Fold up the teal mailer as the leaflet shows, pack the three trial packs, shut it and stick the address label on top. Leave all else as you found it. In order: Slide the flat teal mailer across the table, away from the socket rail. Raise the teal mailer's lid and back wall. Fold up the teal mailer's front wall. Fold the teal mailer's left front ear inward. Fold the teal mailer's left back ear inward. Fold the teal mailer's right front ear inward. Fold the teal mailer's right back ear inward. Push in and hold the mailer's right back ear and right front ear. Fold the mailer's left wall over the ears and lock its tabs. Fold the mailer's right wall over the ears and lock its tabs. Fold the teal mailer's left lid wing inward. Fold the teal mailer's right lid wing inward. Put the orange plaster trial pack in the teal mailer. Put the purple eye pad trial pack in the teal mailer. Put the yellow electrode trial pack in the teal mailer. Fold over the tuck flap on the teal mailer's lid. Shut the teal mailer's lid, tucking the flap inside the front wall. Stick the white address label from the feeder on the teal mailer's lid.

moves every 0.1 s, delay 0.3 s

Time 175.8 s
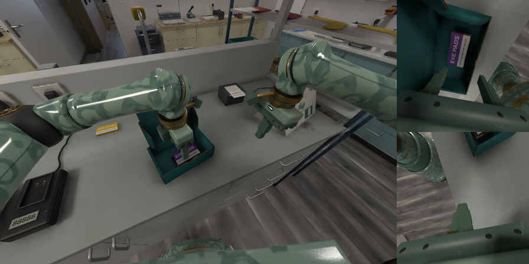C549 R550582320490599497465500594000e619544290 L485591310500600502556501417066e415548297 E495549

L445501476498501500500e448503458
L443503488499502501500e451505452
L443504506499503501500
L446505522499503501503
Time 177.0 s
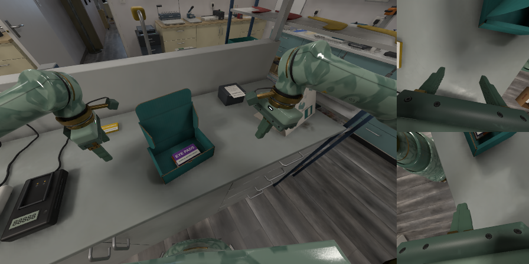C549 R550582320491599497465500594000e619544290 L424593315501600500549499413075e375551263 E495549

L462505550502503501500
L462505549502503501503
L465509546
L469515541501502501500
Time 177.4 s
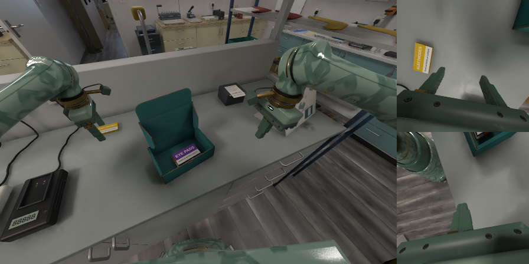C549 R550582320491600497465500594000e619544290 L408595336501600499546499411075e381555270 E495549

L478522528501503501500
L487525516502503502500
L494517506502502502500
L497507502
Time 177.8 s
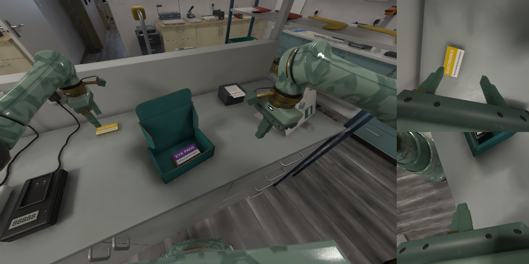C549 R550582320491600497465500594000e619544290 L393599355502600499543498410078e394555284 E495549

hold
hold
hold
L500510499500500500496
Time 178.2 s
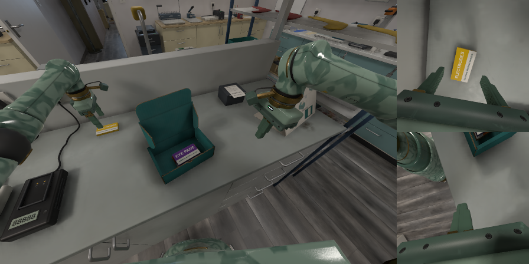C549 R550582320491600497465500594000e619544290 L390606359501600500540499408078e399555287 E495549

L500521499
L500526499500500501496
L500524500501500501496
L500519499501500501496
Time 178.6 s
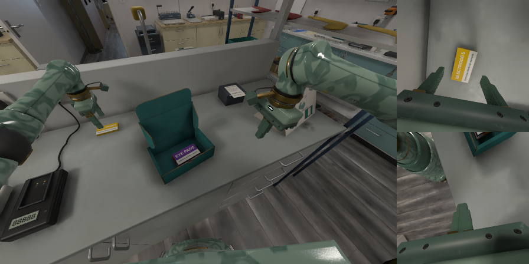C549 R550582320491599497465500594000e619544290 L390608359500600500540500408077e399556287 E495549

L499513499
L500507500
hold
hold
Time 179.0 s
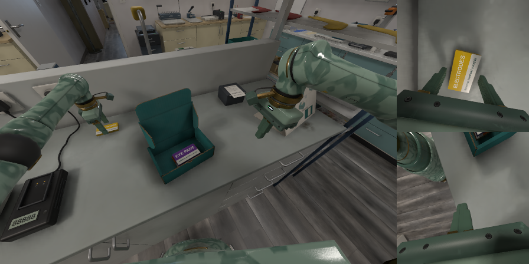C549 R550582320491600497465500594000e619544290 L390618358500600500540501408069e401560287 E495549

L500499499500500500496
hold
L500499500500500500496
L500499500
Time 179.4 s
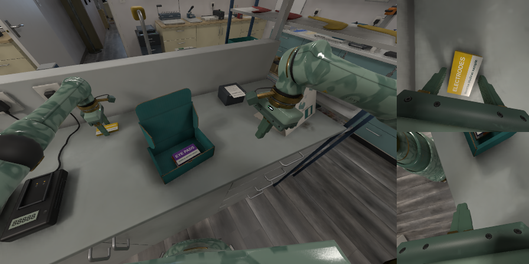C549 R550582320491600497465500594000e619544290 L390620359499600500540501408065e401561287 E495549

L500499500501500500496
hold
L500499499500500500496
hold
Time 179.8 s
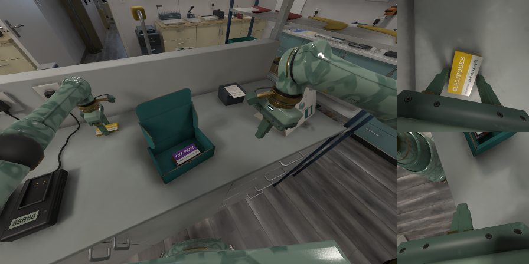C549 R550582320491600497465500594000e619544290 L390620359499600500540501408061e402561287 E495549

L500500499500500500496
hold
L500500500500500500496
L500500500
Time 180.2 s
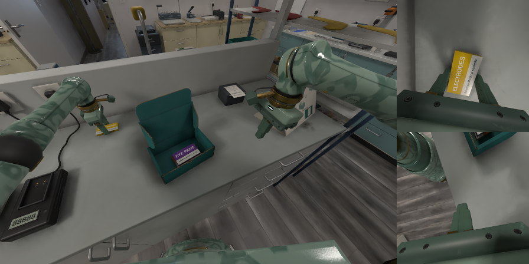C549 R550582320491600497465500594000e619544290 L390620359499600501540501408053e401561287 E495549

hold
hold
hold
hold
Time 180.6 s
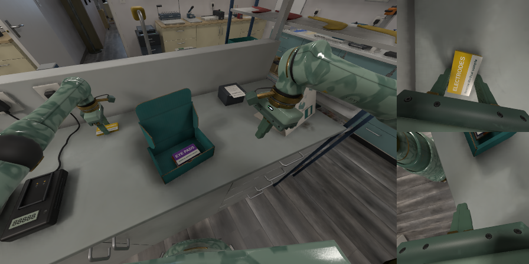C549 R550582320491600497465500594000e619544290 L390620359499600501540501408051e401561287 E495549

hold
L500484499
L502468496
L509458486
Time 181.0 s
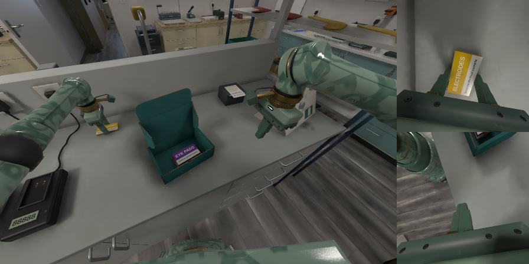C549 R550582320491599497465500594000e619544290 L390620359499600501540501408050e401561287 E495549

L518457474499499499500
L526467463499497499500e468496473
L533480455499497499500
L537489449498497499500
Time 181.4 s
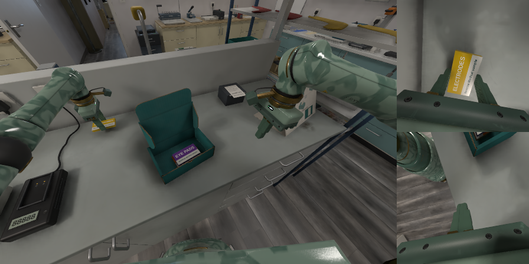C549 R550582320491599497465500594000e619544289 L392609356499600502540502408050e396560283 E495549

L538491448498497498500
L537491448497497498500
L537491449497496498500
L537491450498496499500
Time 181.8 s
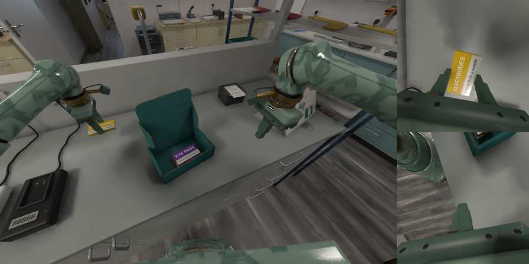C549 R550582320490599497465500594000e619544290 L404599340498600503544503410050e383558271 E495549

L538491450499497499500
L538491450499497499500
L538491451498496499500
L542491455498496499500
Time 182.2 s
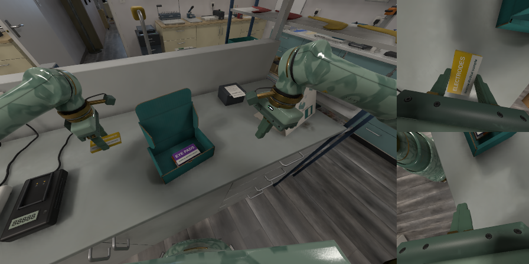C549 R550582320491599497465500594000e619544290 L420595319499600502548502412050e376554263 E495549

L547492461498497499500e515495525
L553493471499497500500e526496539
L556495484499497500500
L557496502
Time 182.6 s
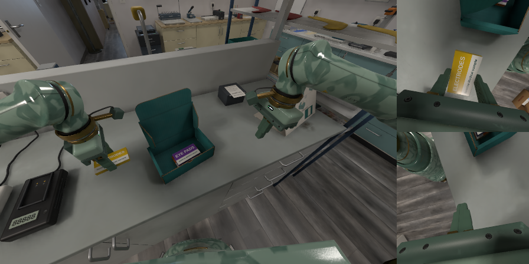C549 R550582320491600497465500594000e619544290 L437591299500600501553501415050e375549264 E495549

L557497517
L556498527e553502538
L553500533
L548504538
